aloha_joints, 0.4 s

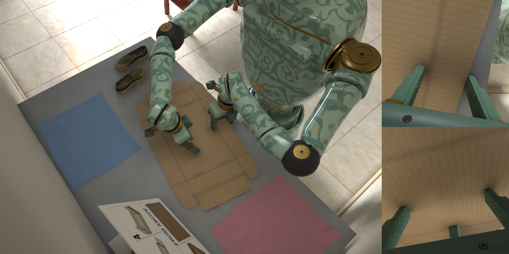R joints 90 1 -85 57 -121 118 -152, 509 19 18, -42 8 -90, -20 -98 0, 110. L joints 91 23 -95 122 107 -107 34, 382 46 14, 3 -1 -100, -98 19 -4, 60. Torso joints 210. Base. Camera 830 430 926, -33 -41 -85, -80 60 2
[1.595, 0.395, -1.652, 2.136, 1.867, -1.870, 0.587, 0.55, 1.573, 0.021, -1.486, 0.994, -2.112, 2.068, -2.661, 1.00, 0.210, 0.000, 0.000, 0.000]

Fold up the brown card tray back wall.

[1.596, 0.396, -1.648, 2.127, 1.870, -1.870, 0.576, 0.55, 1.569, 0.021, -1.485, 0.992, -2.110, 2.066, -2.663, 1.00, 0.210, 0.000, 0.000, 0.000]
